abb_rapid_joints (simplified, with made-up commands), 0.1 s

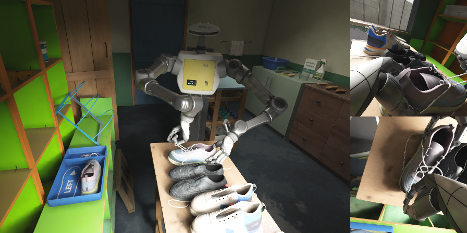R joints 81 31 -74 64 -107 97 143, 654 -141 325, -2 -82 -58, 10 57 -81, 0, tips 19 50 131, 24 61 130, 7 47 80, -11 43 72. L joints 42 51 -71 105 8 -24 121, 648 68 242, 5 -77 -63, -100 -6 0, 66, tips 12 -8 134, 26 -90 135, 7 -90 135, -11 -92 131. Torso joints 685. Base. Camera 1520 -60 869, -90 -6 -43, -9 100 5
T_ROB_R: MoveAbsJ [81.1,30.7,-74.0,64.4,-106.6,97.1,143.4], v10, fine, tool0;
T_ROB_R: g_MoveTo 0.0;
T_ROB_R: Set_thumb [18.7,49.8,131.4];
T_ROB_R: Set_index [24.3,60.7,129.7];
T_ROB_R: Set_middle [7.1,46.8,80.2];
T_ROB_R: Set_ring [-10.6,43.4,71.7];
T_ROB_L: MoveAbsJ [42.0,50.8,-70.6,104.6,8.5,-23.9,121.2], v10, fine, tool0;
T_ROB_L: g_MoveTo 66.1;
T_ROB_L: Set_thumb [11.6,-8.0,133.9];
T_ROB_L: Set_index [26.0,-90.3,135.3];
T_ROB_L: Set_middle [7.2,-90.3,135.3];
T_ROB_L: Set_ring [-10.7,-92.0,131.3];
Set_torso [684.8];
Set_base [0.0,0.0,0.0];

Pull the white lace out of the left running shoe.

T_ROB_R: MoveAbsJ [80.9,31.7,-73.4,64.9,-106.2,96.6,143.0], v40, fine, tool0;
T_ROB_R: Set_thumb [19.9,52.5,130.4];
T_ROB_R: Set_index [22.3,45.7,121.7];
T_ROB_R: Set_middle [7.1,46.8,80.3];
T_ROB_R: Set_ring [-10.6,43.4,71.8];
T_ROB_L: MoveAbsJ [41.3,50.3,-70.6,103.7,7.9,-23.6,120.9], v80, fine, tool0;
T_ROB_L: g_MoveTo 51.5;
T_ROB_L: Set_thumb [16.6,-57.1,121.9];
T_ROB_L: Set_index [23.1,-59.7,129.4];
T_ROB_L: Set_middle [6.2,-71.4,131.3];
T_ROB_L: Set_ring [-11.4,-85.0,131.1];
Set_base [-0.1,0.0,0.0];
